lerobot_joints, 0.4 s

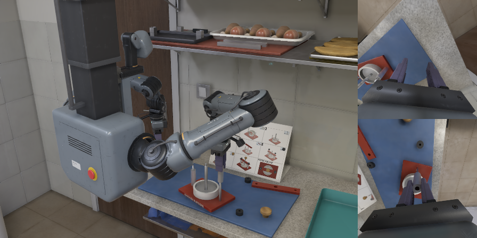R joints 129 42 -121 124 -71 21 62, 407 -213 194, 0 0 -100, -97 -26 0, 22. L joints 124 34 -117 119 -70 21 134, 420 159 186, -1 0 -100, 62 78 0, 50. Torso joints 429. Base. Camera -685 -994 951, 68 63 -38, 67 -74 -3
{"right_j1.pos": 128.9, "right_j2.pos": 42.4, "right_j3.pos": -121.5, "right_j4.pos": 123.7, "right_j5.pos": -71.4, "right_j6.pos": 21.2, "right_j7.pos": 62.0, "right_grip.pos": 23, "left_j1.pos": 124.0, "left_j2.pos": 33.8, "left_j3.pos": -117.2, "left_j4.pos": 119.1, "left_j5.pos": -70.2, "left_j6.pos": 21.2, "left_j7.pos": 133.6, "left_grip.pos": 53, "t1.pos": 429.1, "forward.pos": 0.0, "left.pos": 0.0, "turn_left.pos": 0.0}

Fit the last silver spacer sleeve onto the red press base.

{"right_j1.pos": 122.2, "right_j2.pos": 41.8, "right_j3.pos": -124.2, "right_j4.pos": 123.5, "right_j5.pos": -67.5, "right_j6.pos": 13.5, "right_j7.pos": 62.3, "right_grip.pos": 12, "left_j1.pos": 124.1, "left_j2.pos": 33.8, "left_j3.pos": -117.2, "left_j4.pos": 119.1, "left_j5.pos": -70.2, "left_j6.pos": 21.3, "left_j7.pos": 133.5, "left_grip.pos": 53, "t1.pos": 428.6, "forward.pos": 0.1, "left.pos": 0.0, "turn_left.pos": 0.0}
